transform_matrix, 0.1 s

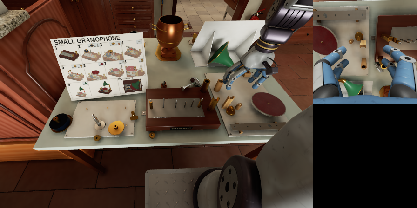R 687 -170 180, 0 0 -100, 0 100 0, 88, tips 18 -52 147, 18 52 147, -18 52 147, -18 -52 147. Base. Head -3 53. Camera 310 187 554, 61 -3 -79, -4 -100 0
matrix: -1.000 0.000 0.000 0.687 0.000 1.000 0.000 -0.170 0.000 0.000 -1.000 0.180; gripper: 0.088; thumb: 0.018 -0.052 0.147; index: 0.018 0.052 0.147; middle: -0.018 0.052 0.147; ring: -0.018 -0.052 0.147
base: 0.000 0.000 0.000
head: -0.044 0.918

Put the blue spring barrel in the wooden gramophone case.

matrix: -1.000 0.004 0.000 0.687 0.004 1.000 0.000 -0.166 0.000 0.000 -1.000 0.180; index: 0.018 0.052 0.146; middle: -0.018 0.052 0.146; ring: -0.018 -0.052 0.146
